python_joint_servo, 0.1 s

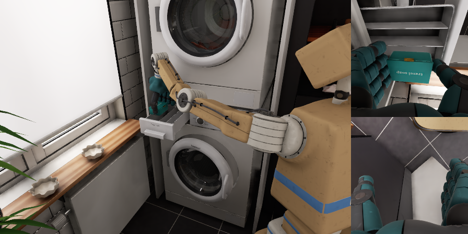R joints 2 4 116 5 -110 -87, 373 -258 493, 0 0 -100, 0 100 0, 156, tips 0 -96 181, 43 93 184, 14 93 184, -14 93 184, -43 93 184. L joints 85 35 33 23 -104 -52, 776 387 876, 17 0 -99, -69 72 -11, 93, tips 0 61 180, 43 -58 183, 14 -58 183, -14 -58 183, -43 -58 183. Torso joints 293. Camera -418 663 1424, 85 -25 -46, -31 -95 -5
right.servo_j([0.032, 0.078, 2.019, 0.080, -1.915, -1.526])
right.gripper.move(0.156)
right.move_thumb(0.000, -0.096, 0.181)
right.move_index(0.043, 0.093, 0.184)
right.move_middle(0.014, 0.093, 0.184)
right.move_ring(-0.014, 0.093, 0.184)
right.move_little(-0.043, 0.093, 0.184)
left.servo_j([1.478, 0.606, 0.578, 0.402, -1.817, -0.909])
left.gripper.move(0.093)
left.move_thumb(0.000, 0.061, 0.180)
left.move_index(0.043, -0.058, 0.183)
left.move_middle(0.014, -0.058, 0.183)
left.move_ring(-0.014, -0.058, 0.183)
left.move_little(-0.043, -0.058, 0.183)
torso.move(0.293)

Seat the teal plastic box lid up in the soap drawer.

right.servo_j([0.032, 0.079, 2.019, 0.081, -1.915, -1.526])
left.servo_j([1.495, 0.605, 0.548, 0.385, -1.792, -0.908])
left.gripper.move(0.078)
left.move_thumb(0.000, 0.043, 0.180)
left.move_index(0.043, -0.050, 0.183)
left.move_middle(0.014, -0.050, 0.183)
left.move_ring(-0.014, -0.050, 0.183)
left.move_little(-0.043, -0.050, 0.183)
